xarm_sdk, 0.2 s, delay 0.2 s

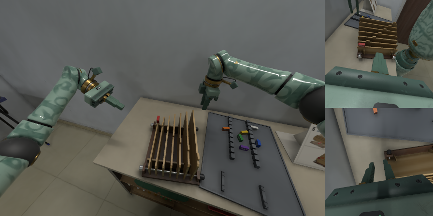R 604 -207 952, 0 4 -100, -100 6 0, 26. L 528 175 1009, -27 -82 -50, -95 31 1, 0. Base. Head 0 42. Camera 174 0 1321, 74 0 -67, 0 -100 0
right.set_servo_cartesian([603.8, -207.1, 951.6, 179.8, 2.1, -93.2])
right.set_gripper_position(201)
left.set_servo_cartesian([527.8, 174.7, 1009.1, 178.8, -60.1, -107.0])
left.set_gripper_position(0)
base.move(0.0, 0.0, 0.0)
head.move(0.1, 42.0)

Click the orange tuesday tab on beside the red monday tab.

right.set_servo_cartesian([578.9, -311.5, 904.5, 179.3, -8.4, -91.0])
left.set_servo_cartesian([527.6, 174.7, 1009.1, 178.8, -60.0, -107.0])
base.move(0.1, -0.1, 0.0)
head.move(0.1, 42.2)
